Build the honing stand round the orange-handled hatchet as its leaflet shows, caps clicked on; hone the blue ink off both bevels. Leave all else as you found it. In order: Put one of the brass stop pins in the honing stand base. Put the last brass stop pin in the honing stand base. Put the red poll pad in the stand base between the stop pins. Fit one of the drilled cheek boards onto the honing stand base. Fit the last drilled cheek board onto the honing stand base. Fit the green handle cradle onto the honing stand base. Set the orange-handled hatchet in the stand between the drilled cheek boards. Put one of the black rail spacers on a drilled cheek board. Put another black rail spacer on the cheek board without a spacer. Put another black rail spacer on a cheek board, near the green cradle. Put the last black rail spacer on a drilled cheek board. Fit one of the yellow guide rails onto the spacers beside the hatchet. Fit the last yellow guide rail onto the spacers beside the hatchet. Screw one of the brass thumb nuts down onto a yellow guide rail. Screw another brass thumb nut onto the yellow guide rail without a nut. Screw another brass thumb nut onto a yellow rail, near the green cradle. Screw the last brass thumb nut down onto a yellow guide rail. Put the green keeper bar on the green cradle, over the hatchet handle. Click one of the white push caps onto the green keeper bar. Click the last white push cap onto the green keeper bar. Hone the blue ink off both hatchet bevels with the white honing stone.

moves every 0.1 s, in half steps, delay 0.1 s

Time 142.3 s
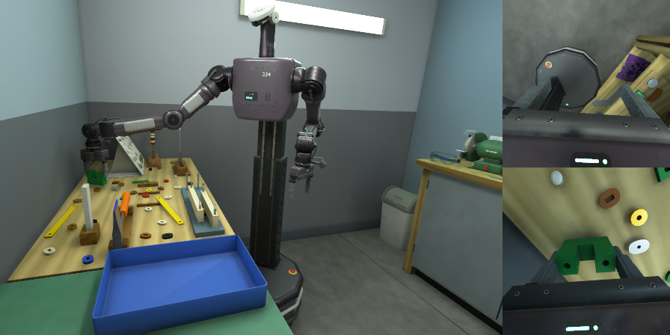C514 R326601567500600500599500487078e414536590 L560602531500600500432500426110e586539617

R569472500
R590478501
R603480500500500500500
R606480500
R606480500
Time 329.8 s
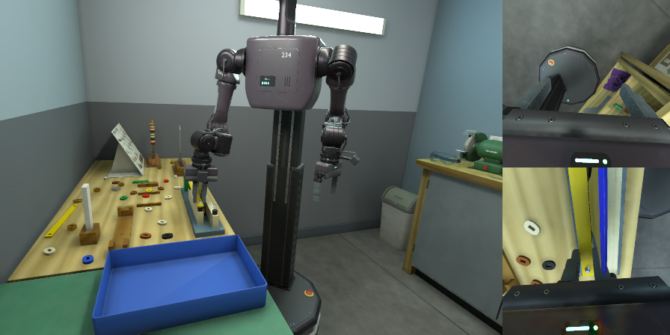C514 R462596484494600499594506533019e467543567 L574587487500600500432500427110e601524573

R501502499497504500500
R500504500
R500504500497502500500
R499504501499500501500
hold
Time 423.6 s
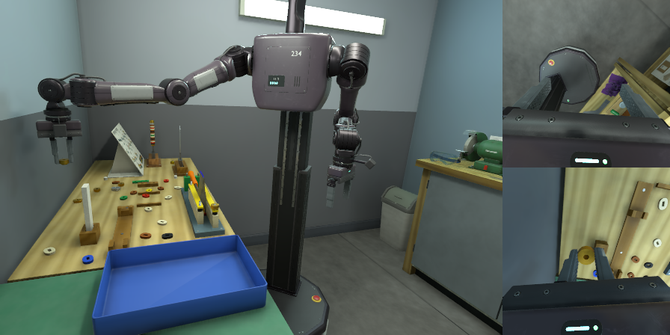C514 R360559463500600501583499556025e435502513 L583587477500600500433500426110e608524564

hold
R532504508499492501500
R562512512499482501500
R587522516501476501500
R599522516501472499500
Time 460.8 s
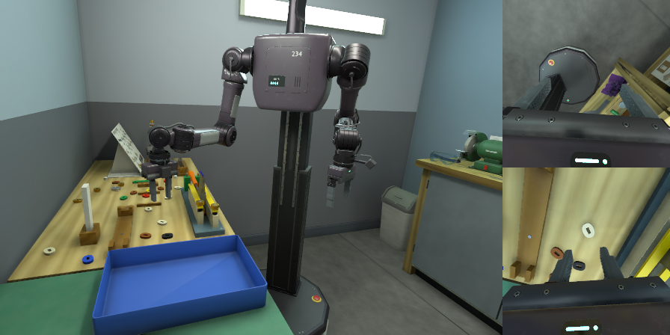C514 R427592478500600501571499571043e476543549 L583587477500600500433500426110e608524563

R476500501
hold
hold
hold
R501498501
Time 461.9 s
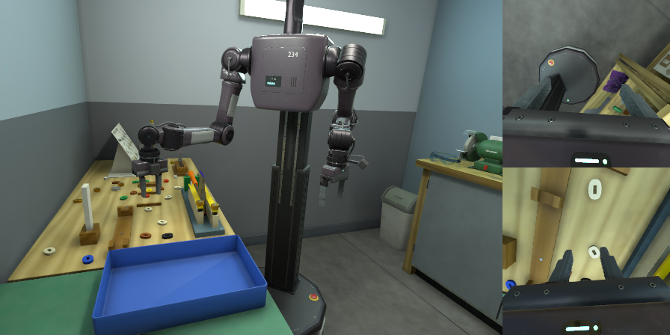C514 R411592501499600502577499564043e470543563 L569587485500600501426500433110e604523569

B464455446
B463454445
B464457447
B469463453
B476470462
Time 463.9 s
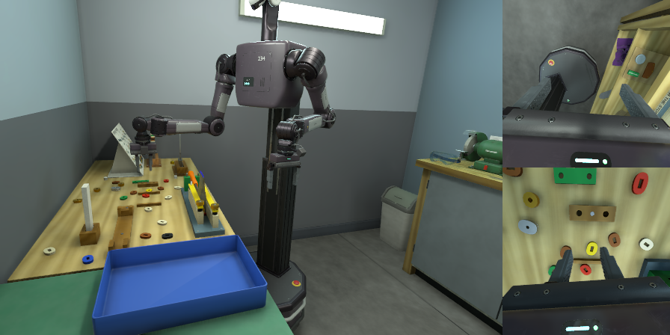C514 R379594568500600501589499545043e455542610 L538587514500600500412500452110e590524588

R417516522
R417516522
R419516521499508502500
R425514520499518502500
R443510515497518501500
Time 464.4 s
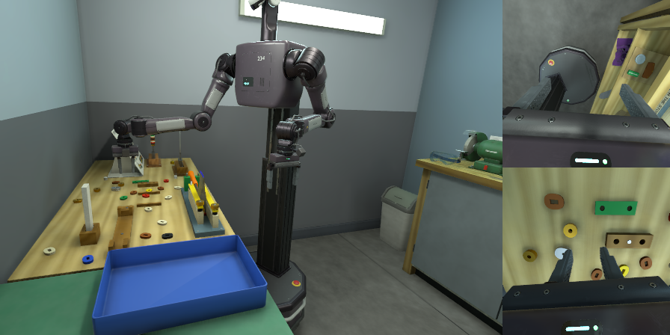C514 R354600574501600501593499538043e439534600 L538587514500600500412500452110e590524588

R460506513497512501500
R481502506499506502500
hold
hold
hold
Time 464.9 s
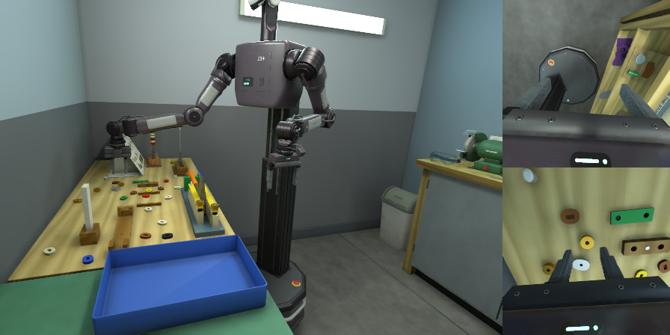C514 R350601575500600500594500534043e434531598 L538587514500600500412500452110e590524588

R502498501
R502512501
R504538500
R507550499
R504542500
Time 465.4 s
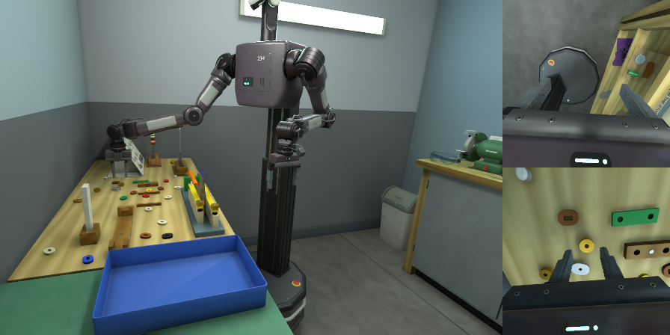C514 R350608574500600500594500534043e433529597 L538587514500600500412500452110e590524588

R502534501
R502530501
R504522502
hold
hold
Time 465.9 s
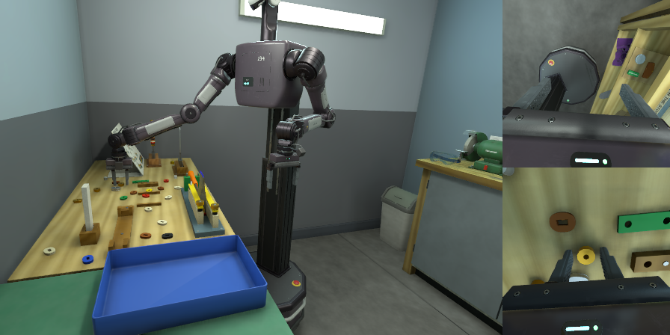C514 R350615575500600500594500534043e430527596 L538587514500600500412500452110e590524588

R503498499501500503460
R504498500501500503460
R504498502500500500460
R502498501
hold
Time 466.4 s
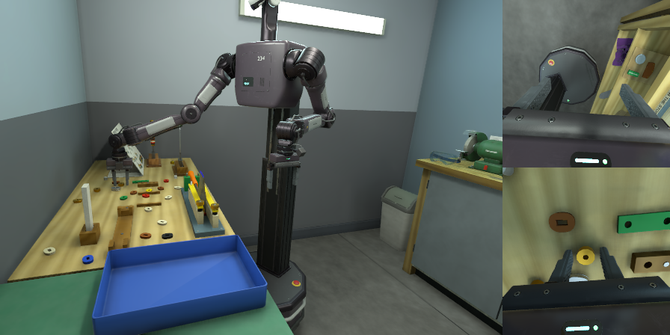C514 R350616575500600500594500534032e431527596 L538587514500600500412500452110e590524588

R503496499500500500468
hold
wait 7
R504496500
hold
hold
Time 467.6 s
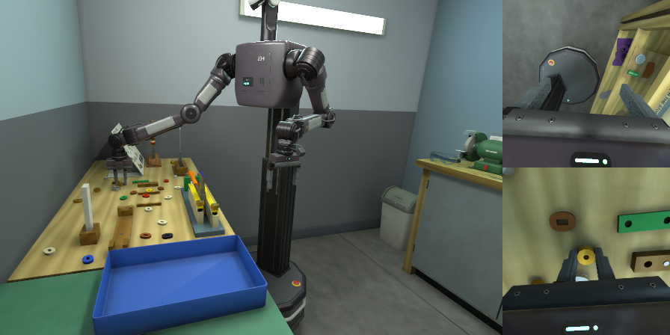C514 R350615575500600500594500534027e431528596 L538587514500600500412500452110e590524588

hold
R504470500
R507446499
R519450494500496500500
R536464487500492500500
R560474475500486500500
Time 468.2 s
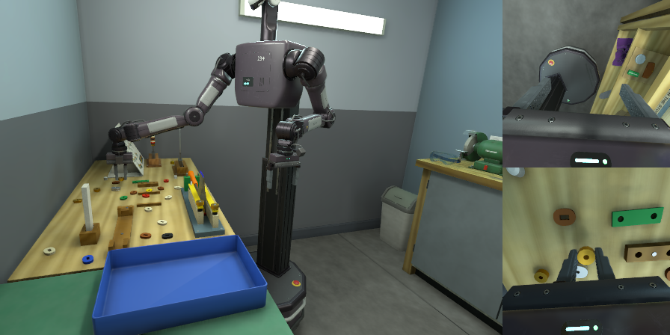C514 R353607574500600500593500536027e438533598 L538587514500600500412500452110e590524588

R579478464500482500500
R593480460500478500500
R595480459501476498500
R595480459501476498500
R595480459500478500500
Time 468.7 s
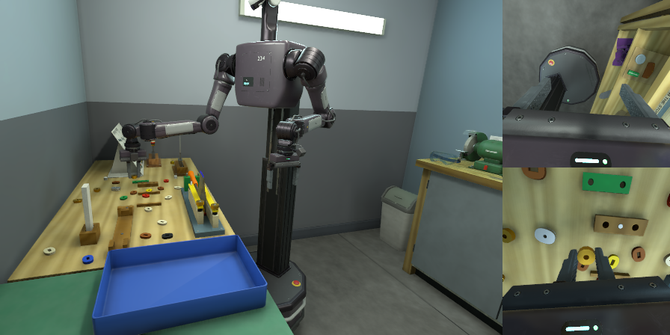C514 R376601563499600500585500553027e455541605 L538587514500600500412500452110e590524588

R595480459500478500500
R595480459501476498500
R593480460501476498500
R593480460500478500500
R594480458500478500500
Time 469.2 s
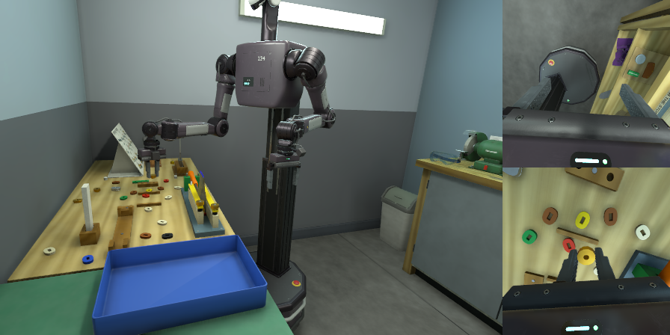C514 R404595551499600500569500572027e464544615 L538587514500600500412500452110e590524588

R595480459500476500500
R594480461498476499500
R593480460499478497500e508500511
R593480460501478498500
R589480463500478500500
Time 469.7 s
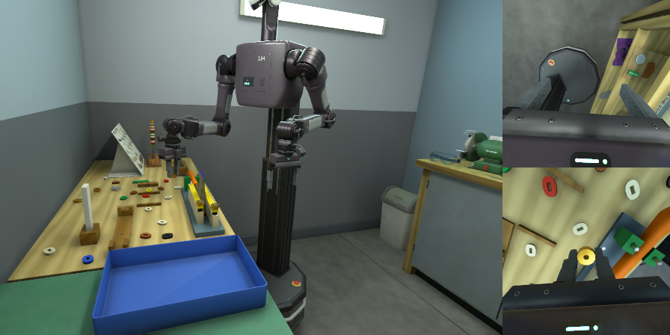C514 R430590539499600501552500586027e465544619 L538587514500600500412500452110e590524587

R572484470500482500500
R551488479500488500500
R526494489498494499500
hold
hold
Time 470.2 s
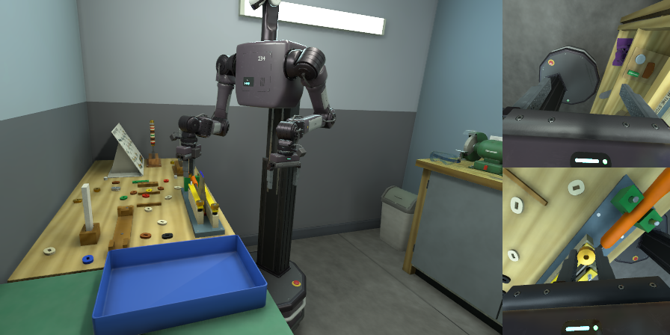C514 R442587534499600500543500590027e464544618 L538587514500600500412500452110e590524587

R501498503
hold
R504502500
R505504498
R508506497501500498500
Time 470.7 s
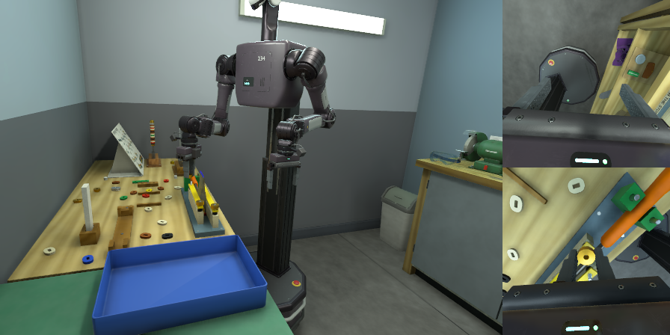C514 R443588534499600500543500590027e464544618 L538587514500600500412500452110e590524588

R509506496
R509504496
R508504497
R504508500
R504510502
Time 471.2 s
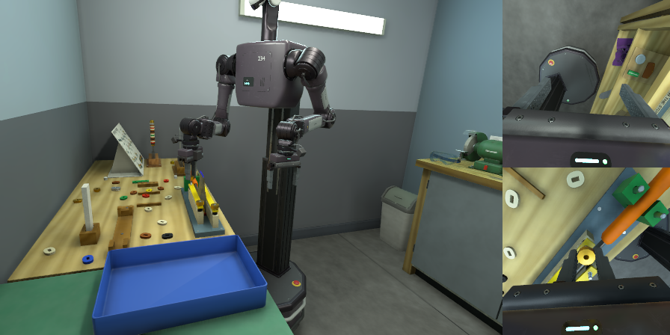C514 R444591533500600501543499590027e465544617 L538587514500600500412500452110e590524588

R501510503
R501510503
R501510503
R501510503
R502510501
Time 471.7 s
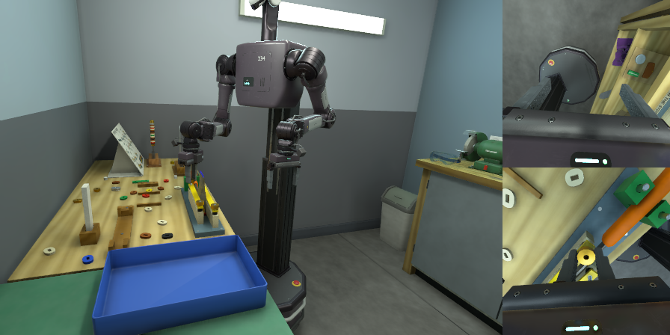C514 R445593533500600501543500590027e467544617 L538587514500600500412500452110e590524588

R502506501
hold
hold
R502502501500534500500
R502500501500570500500
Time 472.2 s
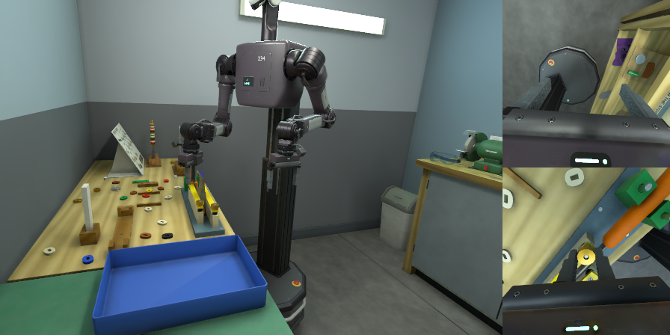C514 R444594533500600500558500581027e467544617 L538587514500600500412500452110e590524587

R502500501500582500500
R502500501500582500500
R502500501499584502500
R501500503500578500511
R499500502500548500500
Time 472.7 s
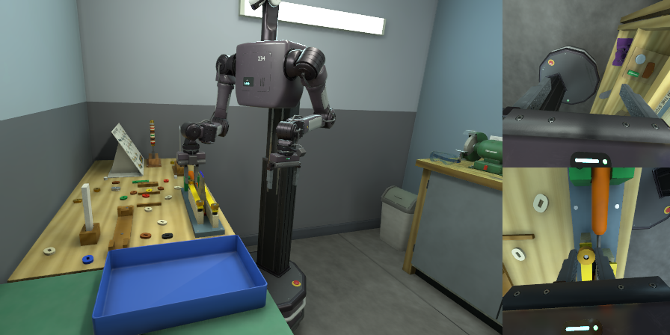C514 R445594533501600500597499525027e463544614 L538587514500600500412500452110e590524587

R499498502499508502500
R499498502500454500500
R502498501500410500500
R502500501500394500500
R501500503500392500500
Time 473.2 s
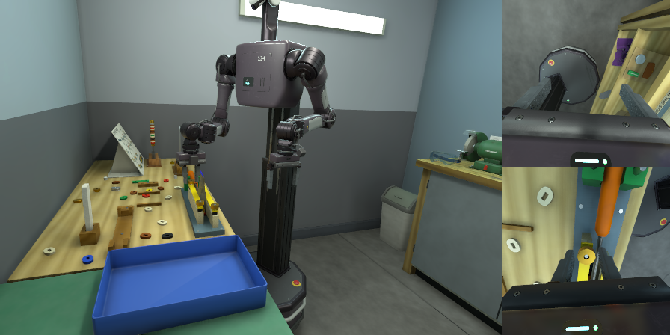C514 R445594533500600501573500568038e465544616 L538587514500600500412500452110e590524588

R501498503500392500500
R502498501500392500500
R502498501501390498500
R500498500499390497462
R499500502498392499500
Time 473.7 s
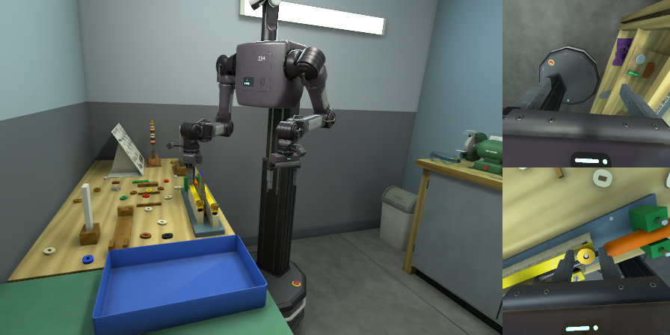C514 R444594533500600500468500595038e470545618 L538587514500600500412500452110e590524588

R501500503500400500500
R502498501500438500500
R501498503500478500500
R501500503
hold
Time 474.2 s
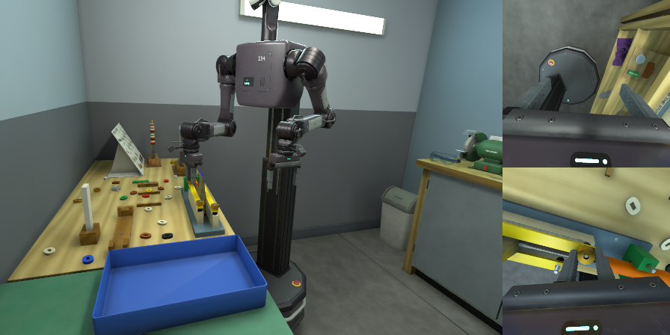C514 R444594533500600500435500576026e472545618 L539587514500600500412500452110e590524587

hold
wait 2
R501500503500546500500
R501500503500594500500
R501500503500610500500
R501500503500608500500
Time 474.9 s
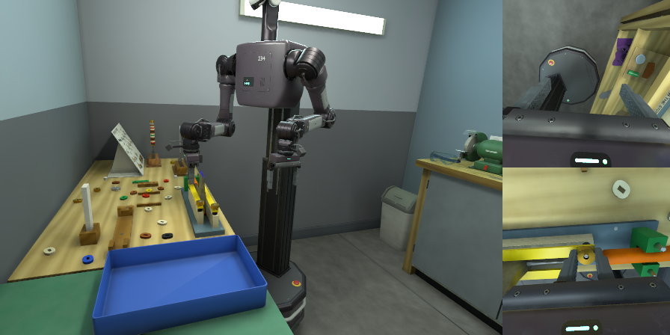C514 R444594533500600501485499599026e470545618 L539587514500600500412500452110e590524588

R501500503499608502500
R501500503499608502500
R501500503500610500500
R501498503500610500500
R499498502499608502500
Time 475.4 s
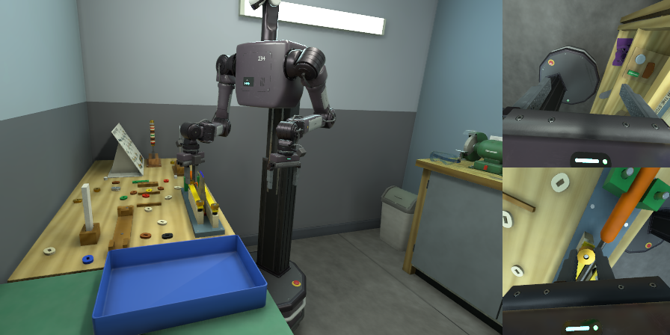C514 R445594533500600501578499563026e465544616 L539587514500600500412500452110e590524588

R499498502499600502512
R499498502499562502500
R499498502500512500500
R499498502500454500500
R499498502500410500500
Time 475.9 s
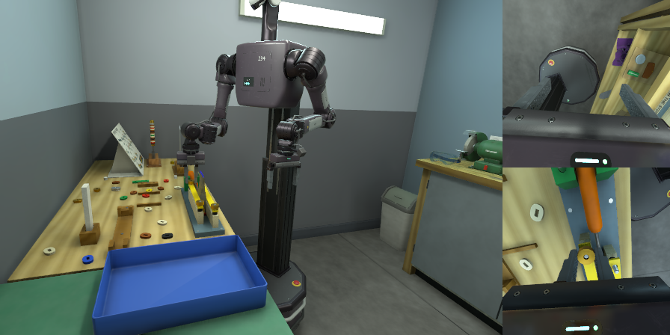C514 R444594533500600501594500534038e463544614 L539587514500600500412500452110e590524588

R502500501500392500500
R502500501500390500500
R502498501498392499500
R501498503498392499500
R501498503500390500500
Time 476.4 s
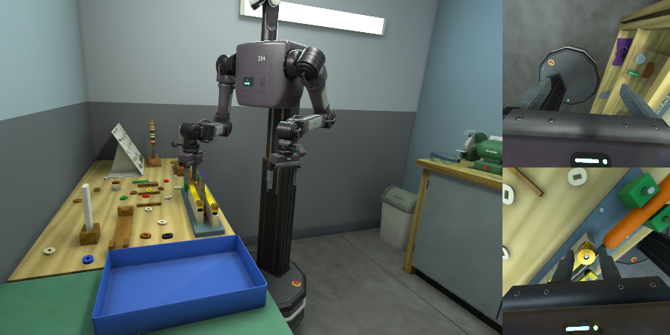C514 R444594533500600500519500598038e468544618 L538587514500600500412500452110e590524588

R502498501500390500462
R502500501501392498500
R501500503500400500500
R501500503500438500500
R499500502500478500500
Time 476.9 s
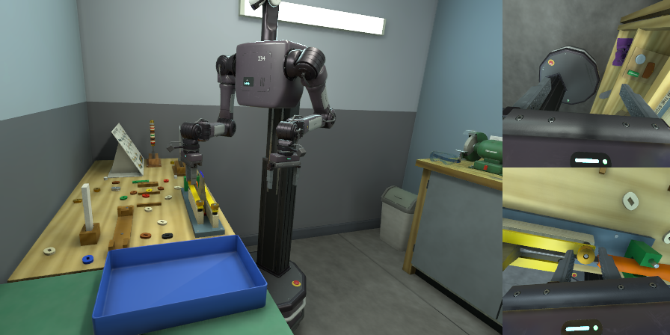C514 R445594533500600500435500576027e472545618 L538587514500600500412500452110e590524587

R499498502
hold
hold
hold
R499498502500544500500
R499498502500586500500
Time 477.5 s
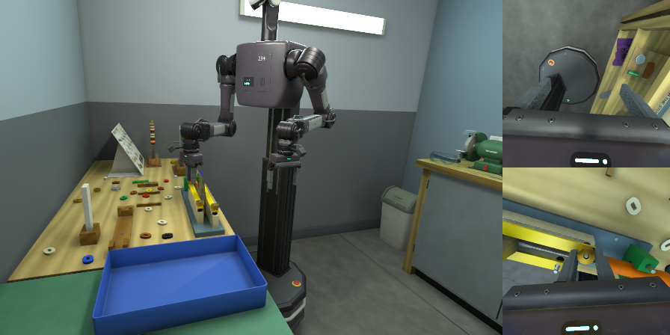C514 R445594533500600500444500583026e472545618 L539587514500600500412500452110e590524587

R499498502500598500500
R499498502500598500500
R499498502499600502500
R499498502499600502500
R499498502500598500500
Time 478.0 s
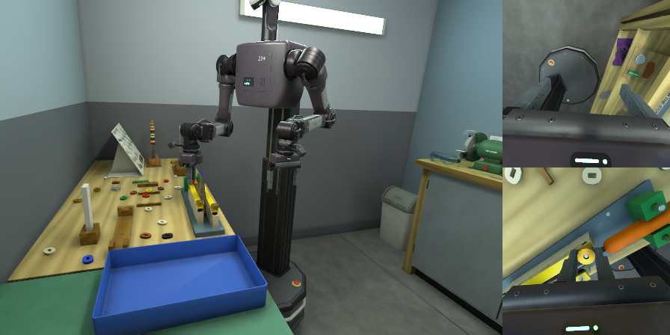C514 R445594532500600500535500594026e467544617 L539587514500600500412500452110e590524587

R499498502500598500500
R499498502501598503500
R499498502501592503512
R499498502500556500500
R499498502500510500500
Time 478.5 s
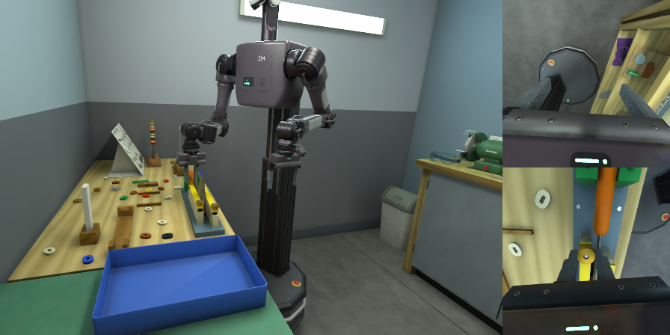C514 R445594532501600501592499539026e463544614 L538587514500600500412500452110e590524588

R499498502499458502500
R501498503500418500500
R503500504501402498500
R502498501498400499500
R502500501498402499500
